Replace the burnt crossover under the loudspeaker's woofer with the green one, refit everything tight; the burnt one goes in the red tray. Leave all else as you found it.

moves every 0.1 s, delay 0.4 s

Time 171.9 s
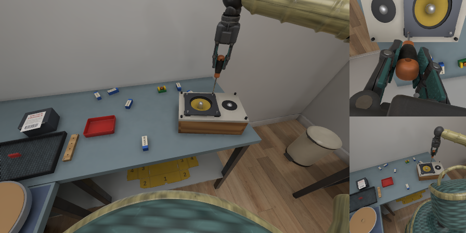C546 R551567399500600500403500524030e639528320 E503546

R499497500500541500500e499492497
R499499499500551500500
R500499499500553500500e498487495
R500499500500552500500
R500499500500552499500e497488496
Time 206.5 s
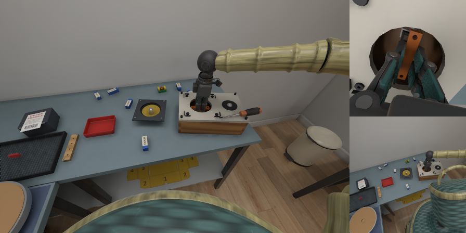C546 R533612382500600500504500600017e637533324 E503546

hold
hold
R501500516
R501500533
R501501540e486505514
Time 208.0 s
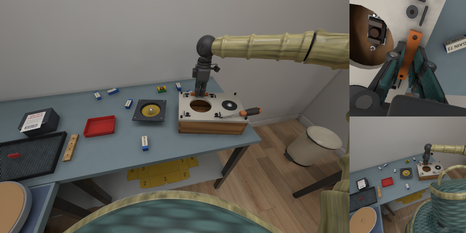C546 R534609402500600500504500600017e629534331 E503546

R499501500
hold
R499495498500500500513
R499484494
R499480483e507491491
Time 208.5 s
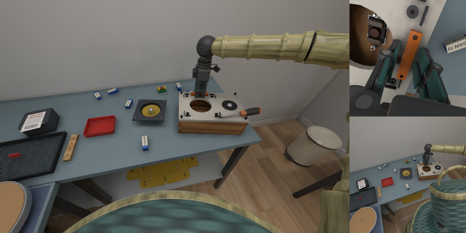C546 R534609402500600500504500600033e629534330 E503546

R499488467e514494487
R500500458e517497485
R499508459e515499487
R499509470
R499504486
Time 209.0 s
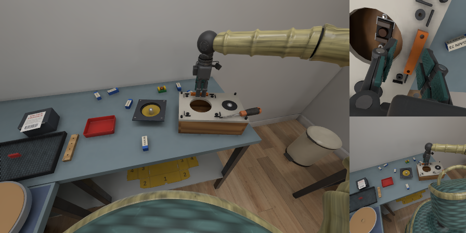C546 R534604397500600501504499600046e631531328 E503546

hold
hold
hold
hold
R499512499
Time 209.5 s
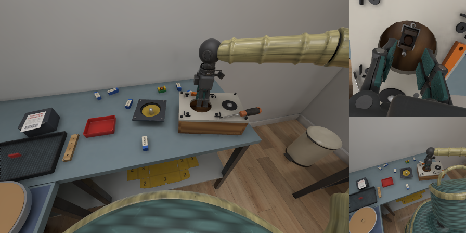C546 R534606382500600501504499600046e637530323 E503546

R499525499
R500530500e500515507
R500529501e500516507
R500529500e500514506
R500528499e499512505
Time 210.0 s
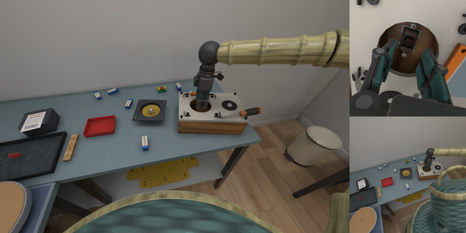C546 R534610382500600500504500600046e637530323 E503546

R500521499e499509504
R500514500
R499506500
hold
hold
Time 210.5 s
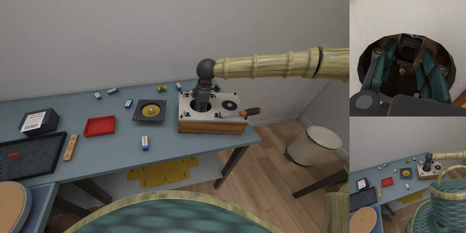C546 R534626382500600500504500600046e637538326 E503546

R500499500500500500460
R500500500500500500460
R500500500500500500460
R500500499500500500469
R500499500
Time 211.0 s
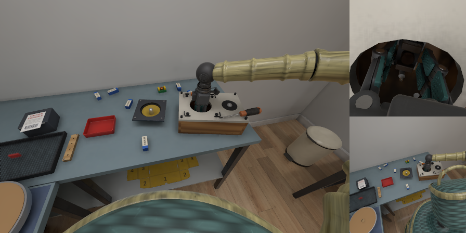C546 R534628382500600500504500600046e636539327 E503546

R500493500
R499484500
R499466500e501487494
R499451500e502482491
R500445500e501478489
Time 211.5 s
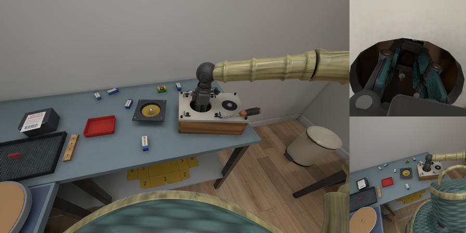C546 R534628382500600500504500600031e636539327 E503546

R500448500e499479490
R500468500
R499489500
hold
hold
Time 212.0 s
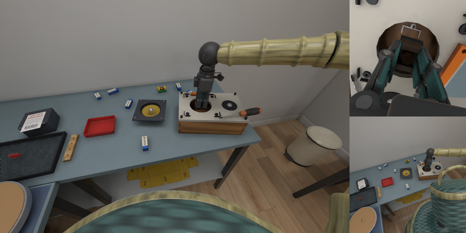C546 R534606382500600501504499600031e637531323 E503546

R482493498500499500500
R464487496500498500500e474489516
R451490495500497499500e467489521
R447497494500497500500e462491523
R447500494500498500500e460493523
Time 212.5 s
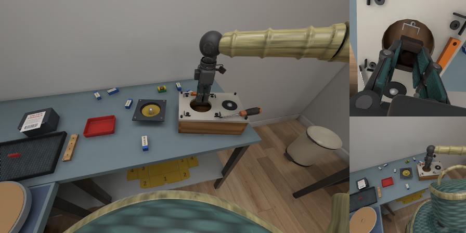C546 R531599381499600500503500600031e635527323 E503546

R447500494500498500500e459494522
R446499494500497501500e458495520
R446499494500497501500e457495519
R447500494500497501500e456496517
R446500494e454497516
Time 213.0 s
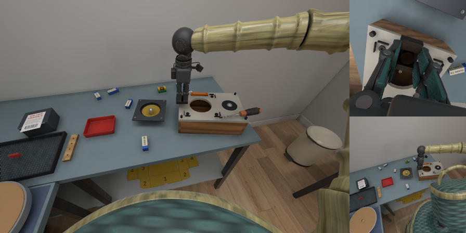C546 R504597378501600500498500600031e614522335 E503546

R446500494501498500500e452499515
R447499494501497500500e453499513
R447499493500497501500e453500511
R446499494500497501500e452501509
R447500494501497500500e451501507
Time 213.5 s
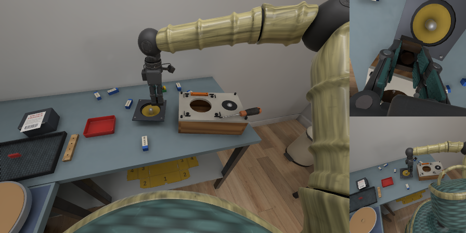C546 R477597375500600500494500600031e594520342 E503546

R447500494501497500500e451502505
R447499494500498501500e451503503
R446499494500498501500e450504501
R446499494500497501500e450506500
R447500494501497501500e450507498
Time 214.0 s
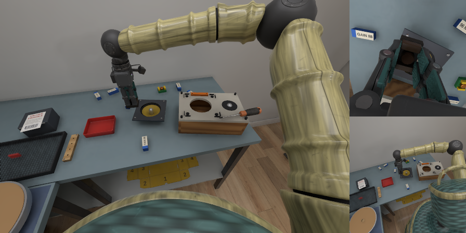C546 R448598372501600500488500599031e567520348 E503546

R447502494501497500500e450509496
R449505494e451510494
R456518495500498501500e458515496
R466532497500498501500e467521499
R482544499e481524503
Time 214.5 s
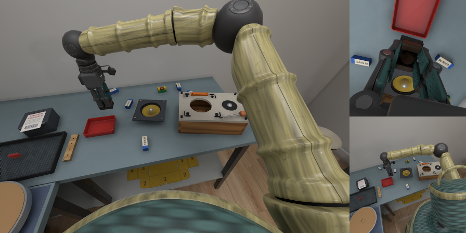C546 R419597368500600500484500599031e539523348 E503546

R494547500e492523506
R501532499
R502511500
hold
hold
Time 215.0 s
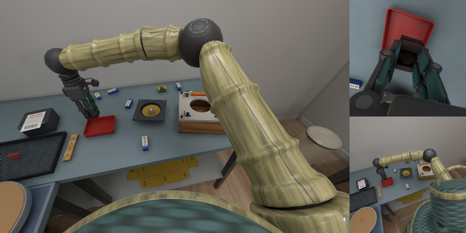C546 R401615366500600499481501598031e517535348 E503546

hold
hold
R501499501
hold
hold
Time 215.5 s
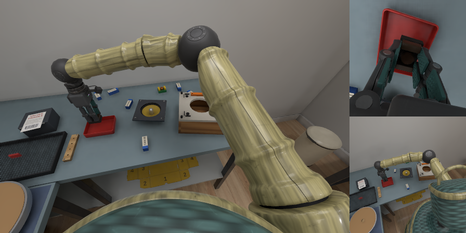C546 R401618366500600500481500598031e518536348 E503546

hold
R500509499
R500519500
R500524500e499513503
R501522500e499512503
R501517499e499509502
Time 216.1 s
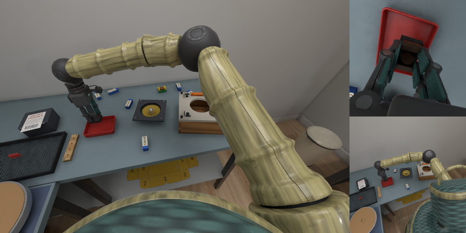C546 R401618367500600500481500598031e518536348 E503546

R500510500e499505501
R500504500e500503501
hold
hold
hold
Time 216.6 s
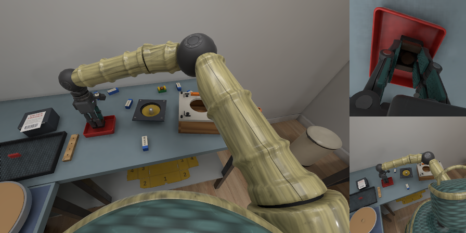C546 R401629366500600500481500598031e517541349 E503546

R500500500500500500514
hold
hold
hold
R500497500
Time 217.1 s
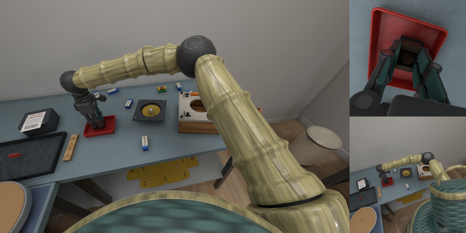C546 R401630367500600500481500598036e517542350 E503546

R501478501
R504459504e508479496
R514458514501499500503e516481499
R524470525500499500500e523488503
R531485535e528497507
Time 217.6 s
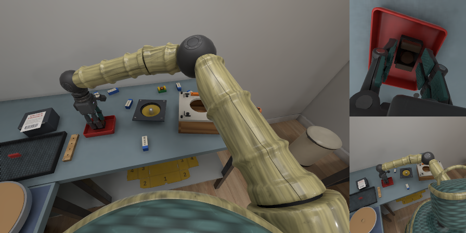C546 R402627367500600500481500598045e517540349 E503546

R535496538500499500500e529503508
R537501539e529505508
R537500539500499500500e527505507
R536500539500498500500e526505506
R536501538e524505505
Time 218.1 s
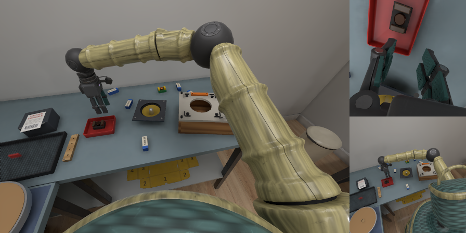C546 R413613379500600500480500598048e526535350 E503546

R536500538e523506505
R536500538500499499500e521507504
R536500538e519507503
R536500539500499500500e518505502
R536500538500498500500e515507503
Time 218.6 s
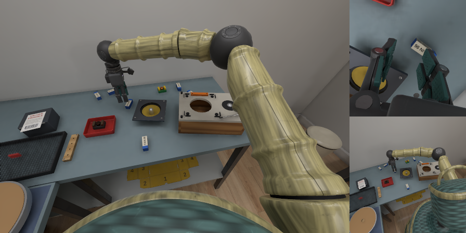C546 R432613400500600500477500597048e541537354 E503546

R537499539e515509503
R536500539501499500500e513509503
R536500539501499500500e511508502
R535500538e507509502
R535501538501499500500e504509503
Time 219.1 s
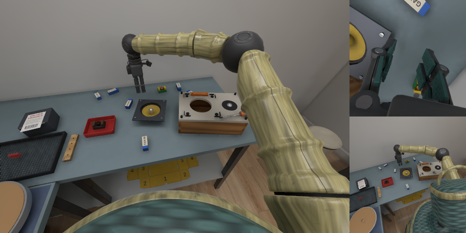C546 R452613421500600499475501597048e551541356 E503546

R533505536501498500500e502511503
R530508531e500513504
R517506518
R505502506
hold
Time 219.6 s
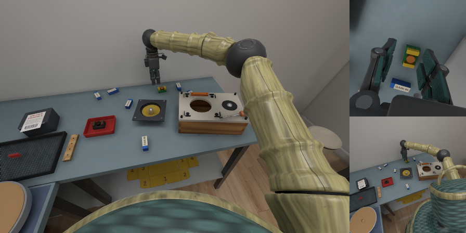C546 R472614443499600500473500596048e557547357 E503546

hold
R500500500500500499500
hold
R500505499
R500517498500499500500
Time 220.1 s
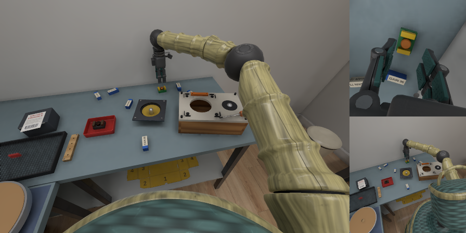C546 R478616449499600500472500596048e557550358 E503546

R501526498500498500500
R501528498500498500500
R501524498e505515502
R501517498500499500500e504513502
R500510499e501505501
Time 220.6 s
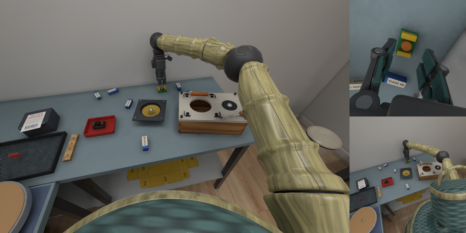C546 R478622449500600500470500596048e557553359 E503546

hold
hold
hold
R501500500500500500460
R500499500500500500460
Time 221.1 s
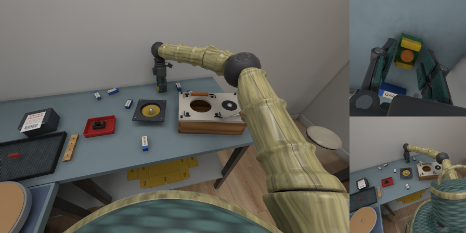C546 R478630448500600500469500595048e558557359 E503546

R500499500500500500460
R500500500500500500490
R500496500500500500490
R500489500500500500490
R500481500
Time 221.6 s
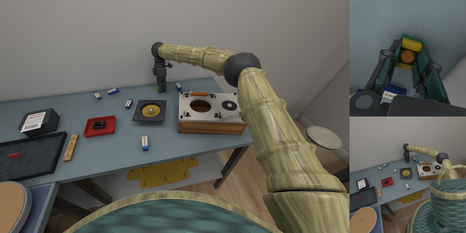C546 R478630448500600500469500595031e558557359 E503546

R500475500
R500471500e501488497
R499470499
R500478500
R500489500
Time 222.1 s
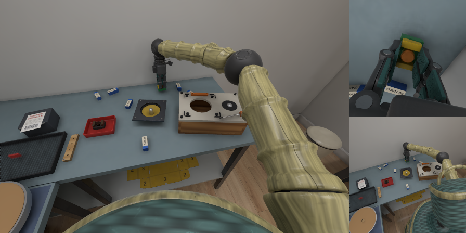C546 R479625448500600500469500595031e558555359 E503546

hold
hold
hold
hold
hold
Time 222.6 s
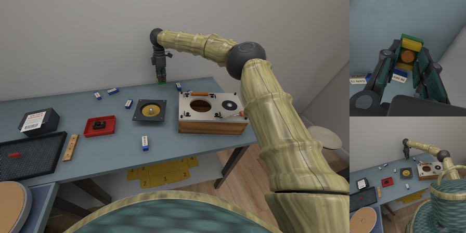C546 R478614448500600500469500595031e558549358 E503546

R499499499
hold
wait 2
R501478499
R503458496e505480495
R511455486500502500500
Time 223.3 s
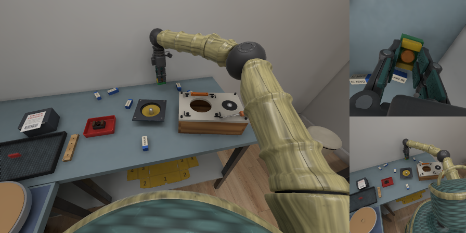C546 R478614448500600500469500595031e558549358 E503546

R521470474500504500500
R530484467500505501500
R533494462499506501500e556484487
R533499460499506500500e553488486
R533500461499506500500e551489484
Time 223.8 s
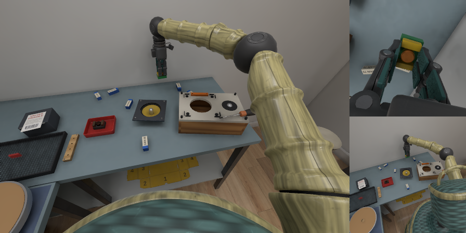C546 R482600444500600501471500596031e561542356 E503546

R533499460498506500500e549490482
R533499460498506500500e546491481
R533500460499506500500e544491479
R533500460499506499500e544492477
R534499459499506499500e542493476
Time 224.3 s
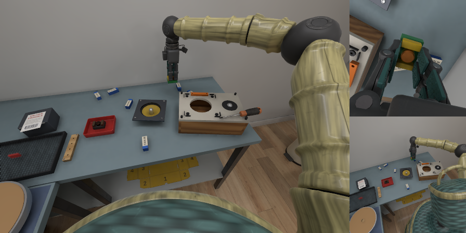C546 R501597421499600501482499598031e595531347 E503546

R534500460499506500500e541494475
R533500460499506500500e540496474
R533501460499506500500e539498473
R532505462499506500500e536500473
R529513465499506500500e531505477
